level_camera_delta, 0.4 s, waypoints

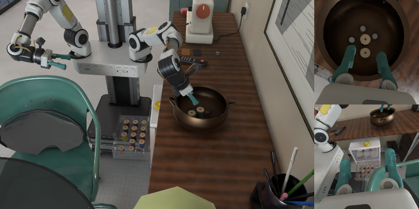R -389 590 928, 96 27 2, 5 -8 -100, 72. L 143 657 777, 52 84 15, 28 0 -96, 44. Camera 1545, 0 67 74, 100 0 0

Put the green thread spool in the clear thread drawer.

R500500500500500500500 L548601517
